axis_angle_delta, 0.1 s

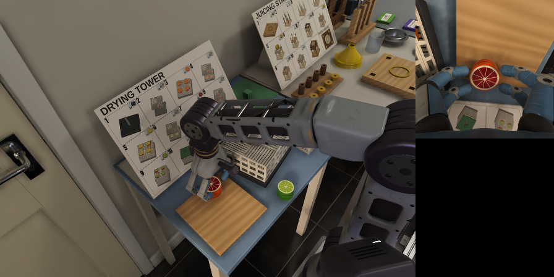R 671 95 839, 0 0 -100, -16 99 0, 50, tips 19 -33 132, 18 33 132, -18 33 132, -18 -33 133. Camera 301 393 1538, 52 -44 -73, -71 -70 -9

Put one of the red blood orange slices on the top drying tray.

position: 0.0 0.0 0.0; gripper: 4.5; thumb: 0.0 0.4 -0.2; index: 0.0 -0.3 -0.2; middle: 0.0 -0.3 -0.2; ring: 0.0 0.3 -0.2
